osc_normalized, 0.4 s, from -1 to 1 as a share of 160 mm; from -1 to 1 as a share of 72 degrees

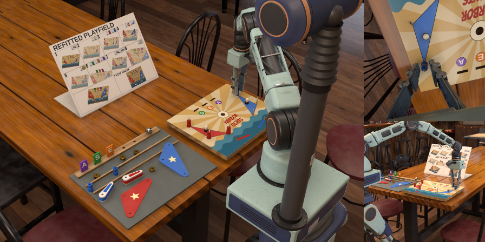R 519 -427 64, 0 0 -100, 1 100 0, 27. Base. Camera -446 907 1154, 55 -57 -61, -72 -69 0

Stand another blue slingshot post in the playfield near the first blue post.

[0.000, 0.000, 0.043, 0.000, 0.000, 0.000, 0.56, 0.000, 0.000, 0.000]
